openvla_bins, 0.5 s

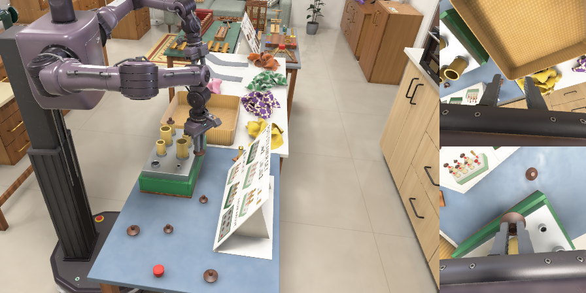R -76 2 1282, -3 81 58, -62 44 -65, 12. L -85 -330 1545, 17 89 42, 65 -43 63, 36. Base. Camera 937, 3 -81 -58

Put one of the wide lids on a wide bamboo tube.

114 59 184 128 128 128 18 128 128 128 128 128 128 84 128 128 128
